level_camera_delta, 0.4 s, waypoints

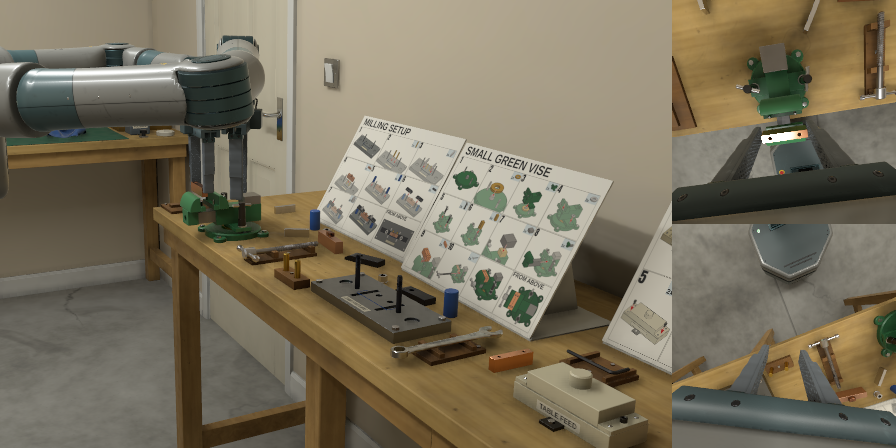R -182 348 1549, 0 100 0, 1 0 100, 52. L -305 407 1863, 0 100 0, 48 0 -88, 75. Base. Camera 535, 1 26 97, 100 -2 0

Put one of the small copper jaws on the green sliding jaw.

R500500500500500500500 L498511499500500500490 B500500500
